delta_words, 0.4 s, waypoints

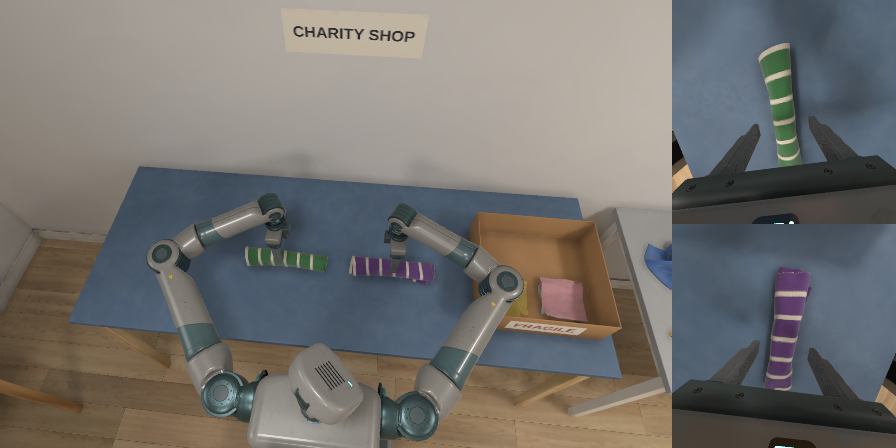R 183 1320 683, 0 100 0, -11 0 -99, 90. L -220 1320 727, 0 100 0, 10 0 99, 90. Base. Camera 2245, -1 85 53, 100 2 0

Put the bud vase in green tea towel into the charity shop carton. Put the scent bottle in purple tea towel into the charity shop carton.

R down 55 near 1 tipaway 0 close 3 L down 54 tipaway 0 close 3 B500500500
